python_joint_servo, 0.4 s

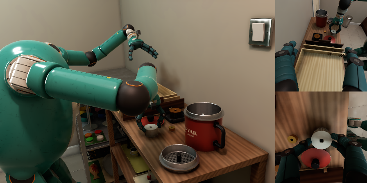R joints 76 53 -63 110 79 -91 -107, 434 -143 40, 1 0 -100, -100 3 -1, 49, tips 0 -33 145, 12 32 147, -12 33 146. L joints 59 61 -10 88 -66 88 -135, 520 216 272, 12 -82 -56, -99 -16 2, 126, tips 0 75 145, 12 -74 147, -12 -74 147. Torso joints 466. Camera 188 -981 479, 22 93 -31, 96 -25 -7
right.servo_j([1.333, 0.930, -1.094, 1.917, 1.380, -1.593, -1.872])
right.gripper.move(0.049)
right.move_thumb(0.000, -0.033, 0.145)
right.move_index(0.012, 0.032, 0.147)
right.move_middle(-0.012, 0.033, 0.146)
left.servo_j([1.025, 1.060, -0.168, 1.529, -1.160, 1.531, -2.357])
left.gripper.move(0.126)
left.move_thumb(0.000, 0.075, 0.145)
left.move_index(0.012, -0.074, 0.147)
left.move_middle(-0.012, -0.074, 0.147)
torso.move(0.466)

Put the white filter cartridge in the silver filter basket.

right.servo_j([1.386, 0.956, -1.051, 1.910, 1.452, -1.645, -1.890])
right.gripper.move(0.034)
right.move_thumb(0.000, -0.023, 0.144)
right.move_index(0.012, 0.024, 0.146)
right.move_middle(-0.012, 0.024, 0.145)
